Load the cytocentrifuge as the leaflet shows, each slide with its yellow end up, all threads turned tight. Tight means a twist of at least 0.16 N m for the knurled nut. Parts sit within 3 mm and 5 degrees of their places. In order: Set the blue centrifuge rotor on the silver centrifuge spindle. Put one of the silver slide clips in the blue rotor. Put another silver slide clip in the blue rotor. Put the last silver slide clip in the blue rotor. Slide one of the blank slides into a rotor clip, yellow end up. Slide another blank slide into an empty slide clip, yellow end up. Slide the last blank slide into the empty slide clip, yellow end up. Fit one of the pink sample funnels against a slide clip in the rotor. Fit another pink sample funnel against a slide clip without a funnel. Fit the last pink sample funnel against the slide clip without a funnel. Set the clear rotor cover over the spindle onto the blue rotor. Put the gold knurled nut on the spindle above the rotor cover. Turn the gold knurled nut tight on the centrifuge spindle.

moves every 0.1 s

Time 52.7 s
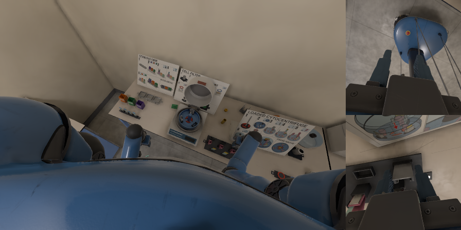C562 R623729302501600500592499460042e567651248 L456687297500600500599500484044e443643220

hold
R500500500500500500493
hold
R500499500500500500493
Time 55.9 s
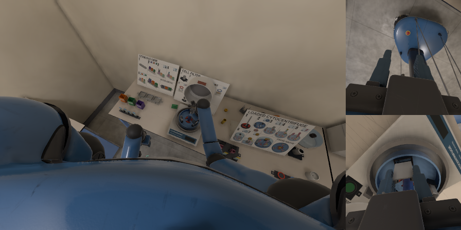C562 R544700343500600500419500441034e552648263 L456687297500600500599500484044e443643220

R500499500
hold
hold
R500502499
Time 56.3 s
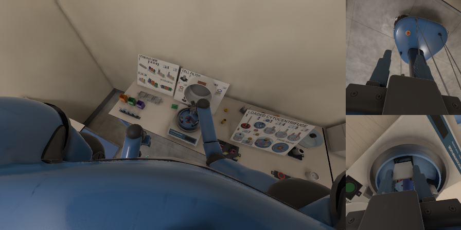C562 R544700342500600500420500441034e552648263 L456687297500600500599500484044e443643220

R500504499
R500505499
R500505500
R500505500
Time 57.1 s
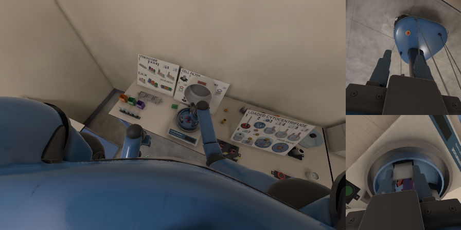C562 R544705342500600500420500441034e552648263 L456687297500600500599500484044e443643220

R500505499
R500505500
R500505500
R500505500
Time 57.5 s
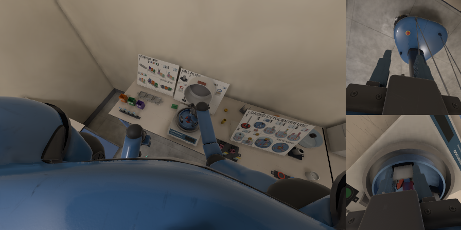C562 R544708342500600501420500441034e552648262 L456687297500600500599500484044e443643220

R500505500
R500503500
R500500500
hold
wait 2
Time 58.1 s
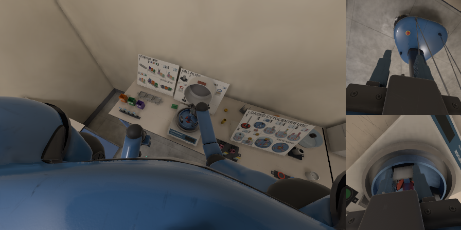C562 R544709342500600501420500441034e552648262 L456687297500600500599500484044e443643220

hold
hold
R500500500500500500510
hold
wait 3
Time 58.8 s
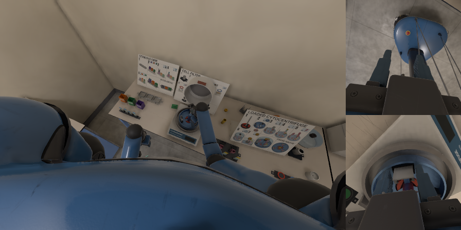C562 R544709342500600501420500441044e552648262 L456687297500600500599500484044e443643220

R500495500
R500488500
R502481496
R505476490500499500493
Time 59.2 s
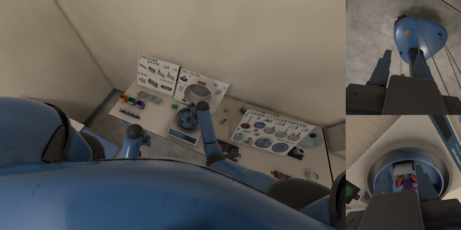C562 R544704342500600501420500441044e552648261 L456687297500600500599500484044e443643220

R512480479500494500500
R521488465499489500500
R527496456499486500493
R530502453500485500493
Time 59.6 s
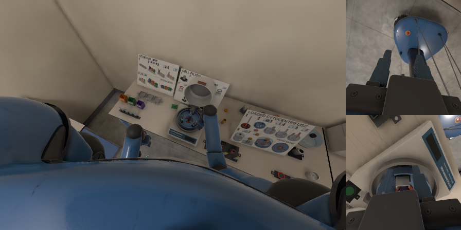C562 R552698328500600501429500430034e554651248 L456687297500600500599500484044e443643220

R533507453499485499492
R535511456499485499500
R536515459499485500500
R537517461499486500500
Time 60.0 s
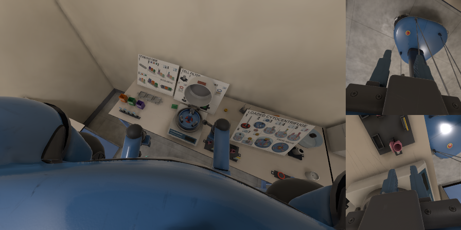C562 R567702308499600500447500415026e553652230 L456687297500600500599500484044e443643220

R533519468500488499500
R524521476500491499500
R514519485500494499500
R506514494
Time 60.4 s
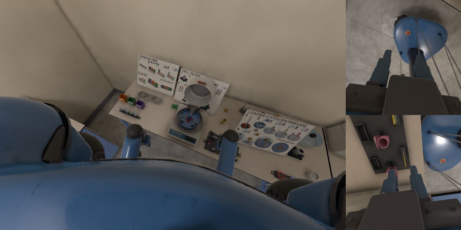C562 R578710297500600501460500408026e549651223 L456687297500600500599500484044e443643220

R502508499
hold
hold
hold
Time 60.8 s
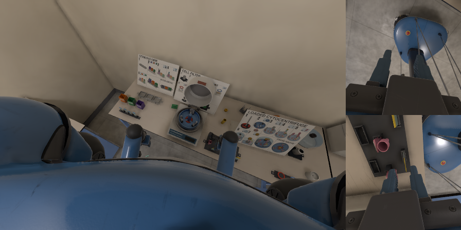C562 R579712297500600500460500408026e549651222 L456687297500600500599500484044e443643220

R499507499499500500496
R499514499499501500490
R500519500
R500520500500500500493
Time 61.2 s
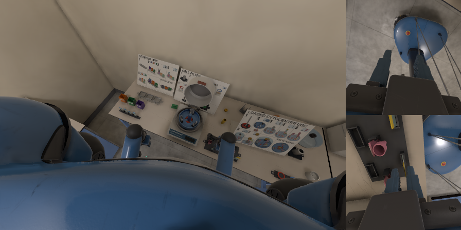C562 R578719297500600499459499409014e550651223 L456687297500600500599500484044e443643220

R500516500
R500510500501500500486
hold
R499501499
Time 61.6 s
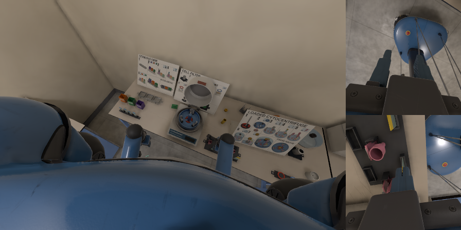C562 R578723297500600500459500409000e550651223 L456687297500600500599500484044e443643220

hold
R500500500
R500495500
R500487500
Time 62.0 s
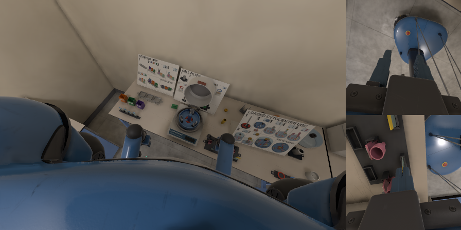C562 R578721297500600500459500409000e550651223 L456687297500600500599500484044e443643220

R498476500
R494466501
R485457505
R476451509
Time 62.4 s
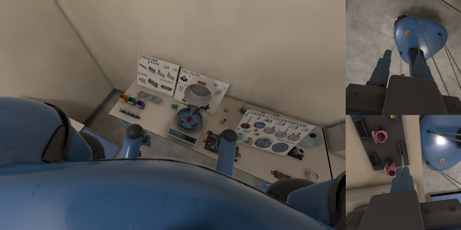C562 R574705298500600500459500409000e550651222 L456687297500600500599500484044e443643220

R472452514
R472456518
R474465527501500501500
R476475536503500501500
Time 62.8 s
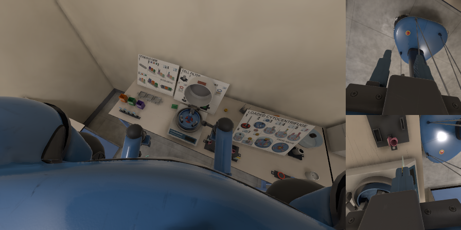C562 R562687308500600502459502409000e554652229 L456687297500600500599500484044e443643220

R478485546
R480493552
R481497556
R481499557499500501500
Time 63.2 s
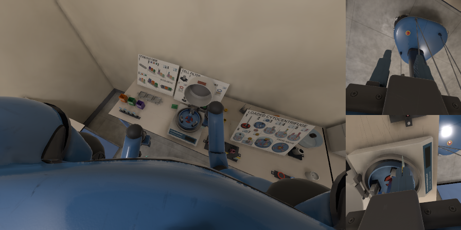C562 R553684331500600502460502409000e554651251 L456687297500600500599500484044e443643220

R481500558498500500500
R481499558498500500500
R481499557
R482500556
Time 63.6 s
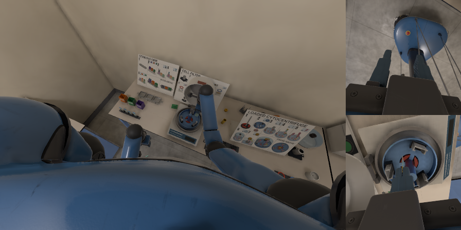C562 R545684357500600499459499409000e552642276 L456687297500600500599500484044e443643220

R485502549
R489504538
R493506522
R498507507
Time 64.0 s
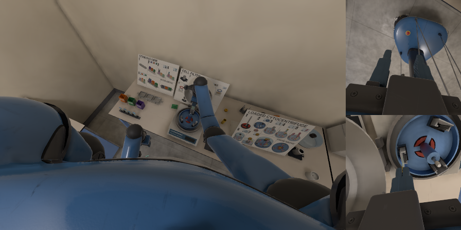C562 R541686371500600499459499409000e549632291 L456687297500600500599500484044e443643219

hold
R501501499
hold
hold
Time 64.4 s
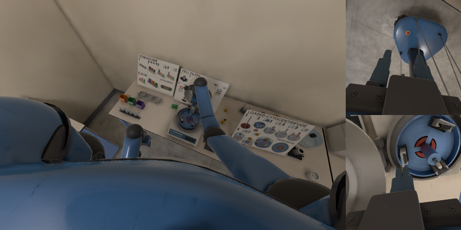C562 R541687371500600500459500409000e549633292 L456687297500600500599500484044e443643220

hold
R500502500
R500505500499500499500
R500506500
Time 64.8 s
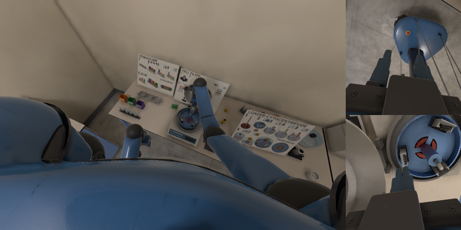C562 R541689371501600499459499409000e549632292 L456687297500600500599500484044e443643220

R500505500
R500504500
R500505500
R500505500
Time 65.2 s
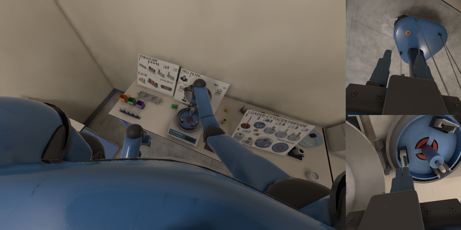C562 R541691371501600499459499409000e549632292 L456687297500600500599500484044e443643220

R500505500
R500505500
R500505500
R500505500
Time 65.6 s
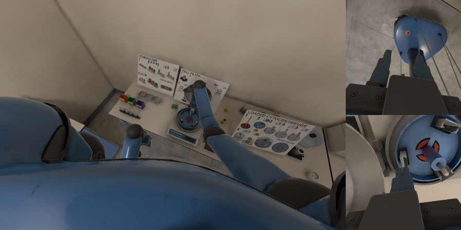C562 R541694371501600499459499409000e549632292 L456687297500600500599500484044e443643220

R500505500
R500505500
R500505500
R500506500
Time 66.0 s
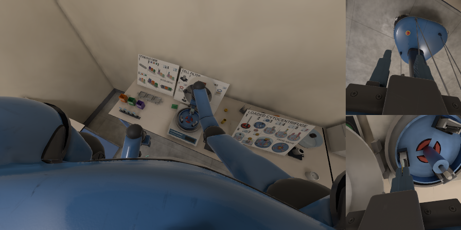C562 R541696371501600499459499409000e549632292 L456687297500600500599500484044e443643220

R500505500
R500505500
R500505500
R500505500
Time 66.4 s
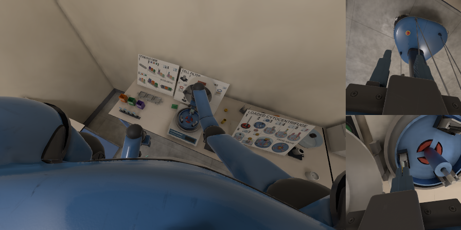C562 R541699371501600499459499409000e549632293 L456687297500600500599500484044e443643220

R500505500
R500505500
R500505500
R500505500
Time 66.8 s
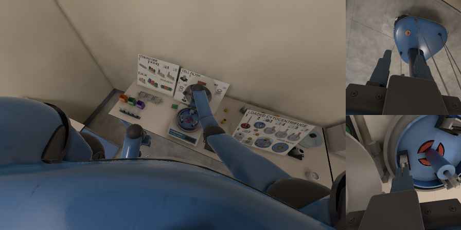C562 R541701371501600499459499409000e549632293 L456687297500600500599500484044e443643220

R500506499
R500504499
hold
R500500500
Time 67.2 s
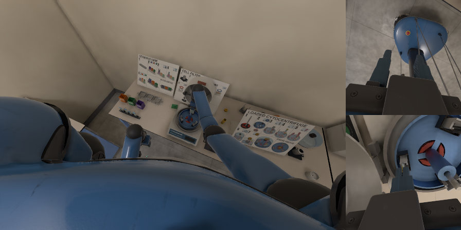C562 R541701372501600499459500409000e549631294 L456687297500600500599500484044e443643220

hold
hold
hold
hold
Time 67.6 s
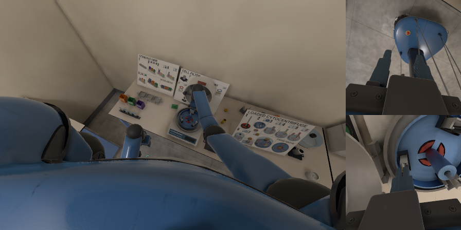C562 R541701371501600499459499409000e549631293 L456687297500600500599500484044e443643220

hold
R500500499500500500510
hold
hold
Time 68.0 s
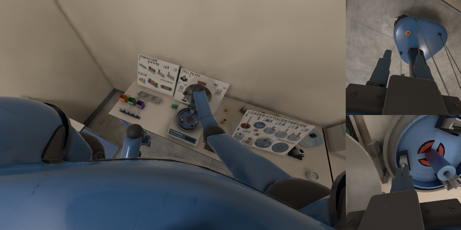C562 R541701371501600499459499409000e549632293 L456687297500600500599500484044e443643220

hold
hold
hold
R501496500
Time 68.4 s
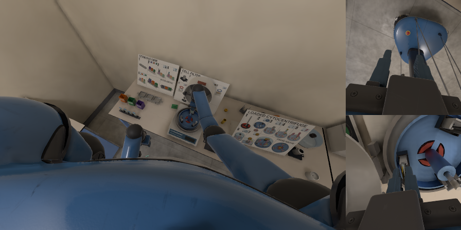C562 R541701371501600499459499409010e549632293 L456687297500600500599500484044e443643220

R501489500
R507483494500500500507
R519478484
R530479473500499500516
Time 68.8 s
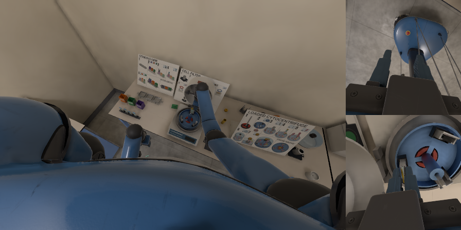C562 R547693366501600499460500409010e551635288 L456687297500600500599500484044e443643220

R537483466
R538491460
R535501456
R532508454
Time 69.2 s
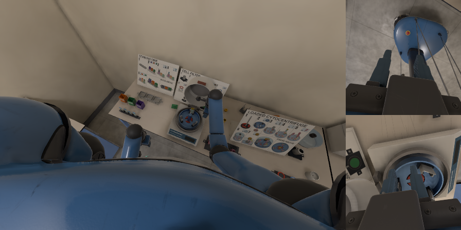C562 R562691348500600500460500408026e556644272 L456687297500600500599500484044e442643220

R530512452
R530514451
R530514451
R530513452
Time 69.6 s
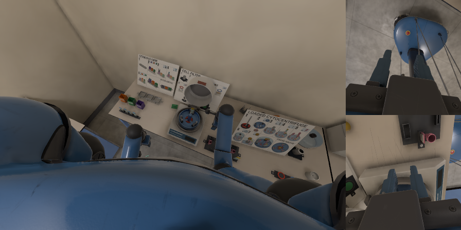C562 R575697327500600500460500408026e558651252 L456687297500600500599500484044e443643220

R529513452
R529514452
R529514452
R529514452
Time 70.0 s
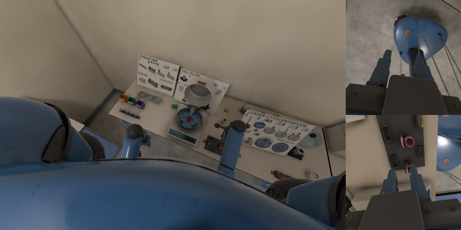C562 R588703305500600500460500408026e554652235 L456687297500600500599500484044e443643220

R529513452500500500500
R526515458
R520518468
R512517481
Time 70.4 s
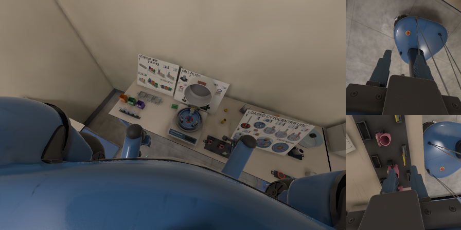C562 R598710289499600500460500408026e548652227 L456687297500600500599500484044e443643220

R505513492
R501508499
R500503500
hold
hold
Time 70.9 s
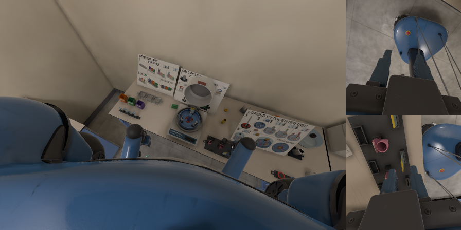C562 R599712287500600500460500408026e547652226 L456687297500600500599500484044e443643220

R500506500500500500496
R500514501500500500490
R500519501
R500520501501500500496
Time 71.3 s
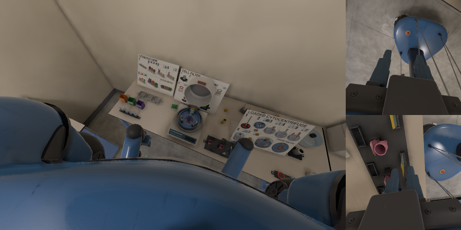C562 R599718288500600500460500408016e547652227 L456687297500600500599500484044e443643220

R499516501
R499510500500500500486
R500504500
hold
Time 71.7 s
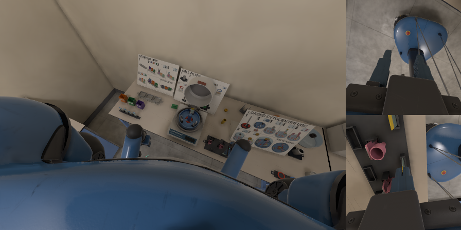C562 R598723288500600500460500408000e548652227 L456687297500600500599500484044e443643220

hold
R500500500
R500495500
R500487500
